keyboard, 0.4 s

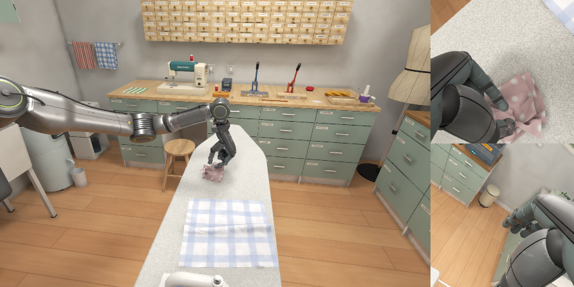R 51 -99 209, 0 100 0, 99 0 -14, 114, tips 18 -13 147, 25 124 148, 5 125 149, -15 125 145, -33 123 122. L 0 535 793, -54 84 7, -83 -54 11, 4, tips 18 -40 148, 19 -71 149, 8 -53 87, -12 -49 76, -26 -47 69. Camera 1469, 0 48 88, 100 -1 0

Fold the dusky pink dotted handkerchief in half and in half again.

L> d11 r11 w6 q3 l10 x1 middle 0 1 1 ring 0 1 2 little 1 0 1
